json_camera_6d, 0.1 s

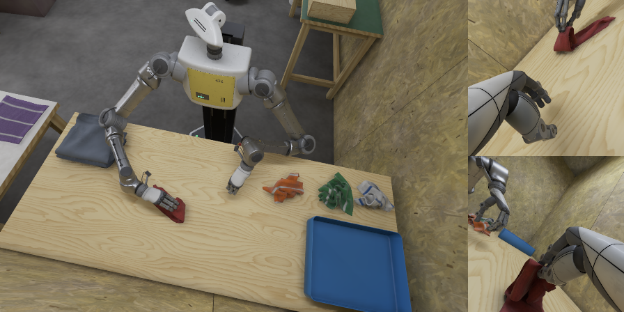R -283 232 1044, 64 60 49, 63 -4 -77, 0, tips 17 42 135, 26 58 137, 6 58 138, -11 51 131. L 1 144 1121, -7 42 90, 54 -75 39, 43, tips 14 -21 134, 25 -80 135, 6 -81 135, -11 -81 131. Base. Camera 1150, 8 -42 -90
{"right": {"position": [-0.283, 0.232, 1.044], "rotation": [0.440, -0.801, 0.405, 0.633, -0.044, -0.773], "gripper": 0.000, "thumb": [0.017, 0.042, 0.135], "index": [0.026, 0.058, 0.137], "middle": [0.006, 0.058, 0.138], "ring": [-0.011, 0.051, 0.131]}, "left": {"position": [0.001, 0.144, 1.121], "rotation": [-0.840, -0.516, 0.170, 0.538, -0.746, 0.392], "gripper": 0.043, "thumb": [0.014, -0.021, 0.134], "index": [0.025, -0.080, 0.135], "middle": [0.006, -0.081, 0.135], "ring": [-0.011, -0.081, 0.131]}, "base": [0.000, 0.000, 0.000]}

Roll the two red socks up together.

{"right": {"position": [-0.286, 0.232, 1.046], "rotation": [0.447, -0.794, 0.411, 0.633, -0.044, -0.773], "gripper": 0.000, "thumb": [0.024, 0.087, 0.108], "index": [0.019, 0.030, 0.122], "middle": [0.005, 0.040, 0.128], "ring": [-0.011, 0.052, 0.132]}, "left": {"position": [0.001, 0.144, 1.121], "rotation": [-0.840, -0.516, 0.170, 0.538, -0.746, 0.392], "gripper": 0.043, "thumb": [0.014, -0.021, 0.134], "index": [0.025, -0.080, 0.135], "middle": [0.006, -0.080, 0.135], "ring": [-0.011, -0.081, 0.131]}, "base": [0.000, 0.000, 0.000]}
